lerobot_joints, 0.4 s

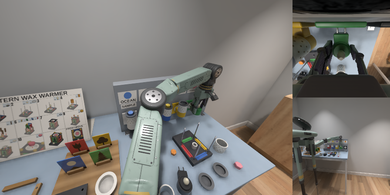R joints 20 111 89 61 74 101 98, 618 -493 121, 3 0 -100, -1 -100 0, 50. Torso joints 545. Base. Camera 242 -28 499, 82 -27 -51, -31 -95 0
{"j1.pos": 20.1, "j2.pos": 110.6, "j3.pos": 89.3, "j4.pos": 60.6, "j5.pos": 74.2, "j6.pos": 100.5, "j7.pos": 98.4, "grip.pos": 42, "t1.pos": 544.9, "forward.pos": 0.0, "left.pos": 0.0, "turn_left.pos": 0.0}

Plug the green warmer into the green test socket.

{"j1.pos": 20.7, "j2.pos": 110.3, "j3.pos": 89.6, "j4.pos": 58.1, "j5.pos": 74.8, "j6.pos": 100.7, "j7.pos": 100.5, "grip.pos": 34, "t1.pos": 544.9, "forward.pos": 0.0, "left.pos": 0.0, "turn_left.pos": 0.0}
